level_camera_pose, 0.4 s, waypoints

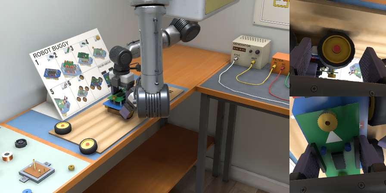R -100 746 1532, 1 100 -1, 82 -1 -57, 63. L -59 765 1440, -44 83 33, -59 0 -80, 82. Base. Camera 1672, 0 44 90, 100 1 0
R475686633501600499582499443063 L485691610456583533441500420082 B500500500

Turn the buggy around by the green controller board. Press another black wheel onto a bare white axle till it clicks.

R475686633500600499582499443048 L481688605480592533415500448082
